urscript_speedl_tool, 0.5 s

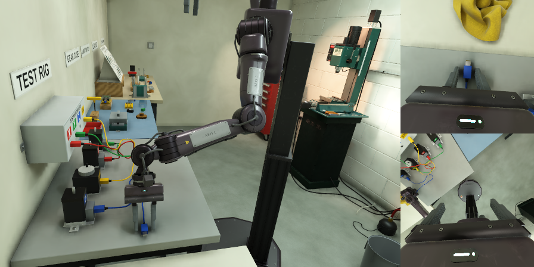R -47 -84 1214, 0 100 0, 28 0 96, 110. L -119 542 587, 10 91 -41, -97 0 -24, 38. Base. Camera 559, 3 37 93, 100 -8 0

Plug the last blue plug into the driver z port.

speedl(in_tool([0.000, 0.000, 0.000, 0.00, 0.00, 0.00]), a=5) # right
rq_move(0) # right
speedl(in_tool([0.000, 0.001, 0.001, 0.00, 0.00, 0.00]), a=5) # left
rq_move(255) # left
set_base([0.000, 0.000, 0.000])
